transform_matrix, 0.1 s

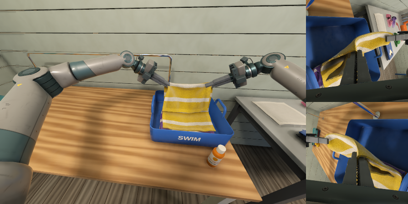R 701 -249 232, 16 82 -55, 15 -58 -80, 3. L 698 -17 232, 18 -81 -56, -14 -58 80, 3. Base. Head 6 36. Camera 143 8 505, 80 9 -59, 11 -99 0
right matrix: 0.976 0.145 0.162 0.701 -0.050 -0.576 0.816 -0.249 0.212 -0.805 -0.555 0.232; gripper: 0.003
left matrix: 0.974 -0.136 0.180 0.698 0.069 -0.579 -0.812 -0.017 0.214 0.804 -0.555 0.232; gripper: 0.003
base: 0.000 0.000 0.000
head: 0.106 0.627

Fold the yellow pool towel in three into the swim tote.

right matrix: 0.976 0.145 0.165 0.722 -0.048 -0.593 0.803 -0.249 0.214 -0.792 -0.572 0.220; gripper: 0.000
left matrix: 0.975 -0.133 0.178 0.719 0.066 -0.593 -0.802 -0.016 0.212 0.794 -0.570 0.221; gripper: 0.000
head: 0.104 0.629
